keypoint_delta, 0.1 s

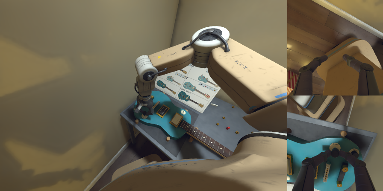R 7 500 302, 0 100 0, -86 0 50, 17, tips 0 -18 146, 0 16 146. L -320 914 -165, 0 100 0, 22 0 98, 40, tips 0 28 146, 0 -28 147. Base. Head -20 49. Camera 1344, 0 75 66, 100 0 0

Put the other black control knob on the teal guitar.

R500503501487500507513500492t500513494i500482492 L500500500501500504499500496t500500500i500500500 B500500500
